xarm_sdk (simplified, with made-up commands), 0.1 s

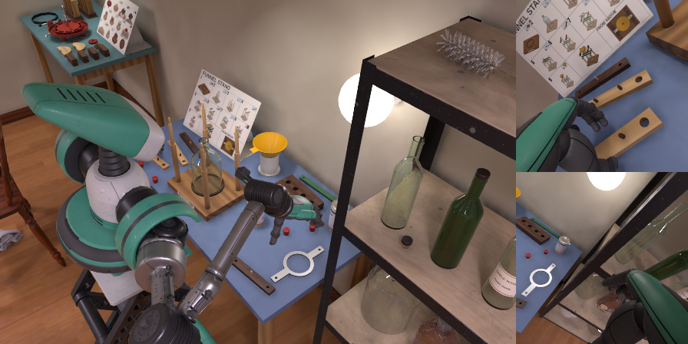R 296 -360 1222, 0 0 -100, 100 -1 0, 96, tips 15 -12 123, 21 106 124, 4 106 125, -13 107 122, -28 104 102. L 388 660 768, 2 7 -100, -99 -10 -3, 46, tips 15 -16 125, 24 -77 126, 6 -77 125, -10 -40 66, -22 -39 59. Base. Camera -221 -877 2045, 47 59 -66, 79 -62 1
right.set_servo_cartesian([296.4, -360.3, 1222.2, -179.8, -0.1, 89.6])
right.set_gripper_position(850)
right.move_thumb(15.0, -12.1, 123.0)
right.move_index(21.1, 105.7, 124.2)
right.move_middle(4.0, 106.4, 125.3)
right.move_ring(-12.5, 106.7, 121.6)
right.move_little(-28.1, 104.4, 102.2)
left.set_servo_cartesian([388.1, 659.6, 768.0, -178.2, 4.0, -84.1])
left.set_gripper_position(406)
left.move_thumb(14.5, -16.3, 124.5)
left.move_index(23.9, -77.2, 125.7)
left.move_middle(5.9, -77.1, 125.2)
left.move_ring(-10.0, -40.4, 65.9)
left.move_little(-21.6, -39.4, 59.3)
base.move(0.0, 0.0, 0.0)

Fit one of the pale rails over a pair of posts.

right.set_servo_cartesian([296.7, -360.3, 1222.2, -179.7, -0.1, 89.6])
right.move_thumb(14.9, -12.0, 123.1)
right.move_index(21.1, 105.6, 124.3)
right.move_ring(-12.6, 106.7, 121.6)
left.set_servo_cartesian([389.2, 661.6, 747.7, -177.9, 4.1, -83.8])
left.set_gripper_position(356)
left.move_thumb(14.5, -21.3, 124.5)
left.move_index(23.9, -73.2, 125.7)
left.move_middle(5.9, -74.1, 125.2)
left.move_little(-21.7, -39.4, 59.8)
base.move(-0.1, 0.1, 0.0)
